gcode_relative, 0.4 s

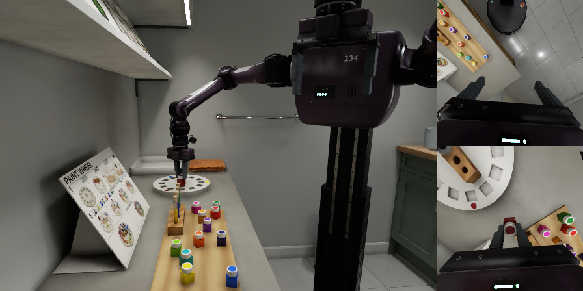R 224 -590 128, 0 1 -100, -20 98 1, 25. L 491 82 486, 0 0 -100, 0 100 0, 110. Base. Camera 999 236 470, -77 -61 -18, -63 78 1

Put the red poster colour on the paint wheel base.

T1 G91 G1 X-32.4 Y-88.3 Z-29.1 A-0.2 B0.0 C2.4 S0.1
